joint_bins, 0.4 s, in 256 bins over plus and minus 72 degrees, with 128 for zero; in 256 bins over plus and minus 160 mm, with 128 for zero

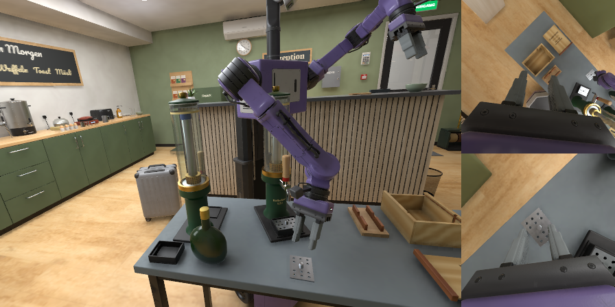R joints 94 42 39 90 52 70 124, 488 -376 85, 5 -42 -91, -99 -13 0, 36. L joints 138 36 68 95 86 90 13, 547 118 574, 41 -11 -90, -26 -97 0, 40. Torso joints 838. Base. Camera 762 -811 498, -77 57 -29, 61 79 -7

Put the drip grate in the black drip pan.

122 126 129 121 129 124 128 99 128 128 128 128 128 128 128 108 128 128 128 128
